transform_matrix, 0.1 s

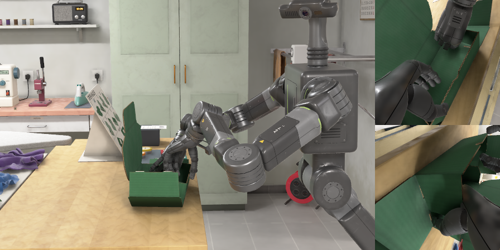R 500 -143 22, 68 -15 -72, 0 98 -20, 0, tips 13 42 123, 21 57 125, 4 53 124, -13 50 121, -27 53 109. L 415 32 86, -2 2 -100, -79 61 3, 44, tips 15 -17 124, 21 -76 125, 4 -76 125, -13 -76 122, -28 -78 109. Base. Camera 436 1831 581, -2 -98 -19, -100 2 -1
right matrix: -0.731 0.001 0.683 0.500 -0.137 0.979 -0.148 -0.143 -0.669 -0.202 -0.716 0.022; gripper: 0.000; thumb: 0.013 0.042 0.123; index: 0.021 0.057 0.125; middle: 0.004 0.053 0.124; ring: -0.013 0.050 0.121; little: -0.027 0.053 0.109
left matrix: -0.612 -0.791 -0.021 0.415 -0.791 0.612 0.019 0.032 -0.002 0.028 -1.000 0.086; gripper: 0.044; thumb: 0.015 -0.017 0.124; index: 0.021 -0.076 0.125; middle: 0.004 -0.076 0.125; ring: -0.013 -0.076 0.122; little: -0.028 -0.078 0.109
base: 0.000 0.000 0.000

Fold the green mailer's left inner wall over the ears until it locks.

right matrix: -0.744 0.001 0.668 0.501 -0.142 0.977 -0.159 -0.145 -0.653 -0.213 -0.727 0.014; thumb: 0.015 0.062 0.115; index: 0.020 0.044 0.120; middle: 0.004 0.051 0.124; ring: -0.012 0.049 0.120; little: -0.028 0.053 0.109
left matrix: -0.605 -0.796 -0.025 0.422 -0.797 0.604 0.027 0.029 -0.006 0.036 -0.999 0.065; thumb: 0.015 -0.018 0.124; little: -0.027 -0.078 0.109
